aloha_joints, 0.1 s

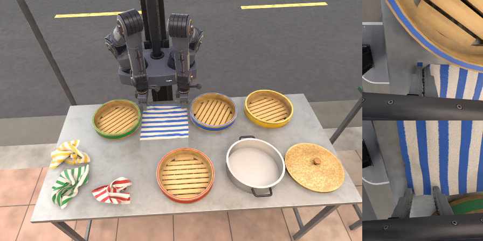R joints -39 61 -18 135 16 -6 107, 261 -90 764, 0 0 -100, 100 -8 0, 36. L joints -29 61 -22 137 0 -10 101, 271 140 754, 0 0 -100, 100 -8 0, 2. Torso joints 531. Base. Camera 1286 64 1796, -65 4 -76, 8 100 -2
[-0.502, 1.064, -0.388, 2.383, 0.009, -0.172, 1.766, 0.01, -0.681, 1.070, -0.322, 2.362, 0.279, -0.097, 1.873, 0.33, 0.531, 0.000, 0.000, 0.000]

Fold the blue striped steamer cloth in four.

[-0.499, 1.072, -0.388, 2.379, 0.009, -0.175, 1.766, 0.02, -0.681, 1.068, -0.323, 2.363, 0.279, -0.096, 1.872, 0.33, 0.531, 0.000, 0.000, 0.000]
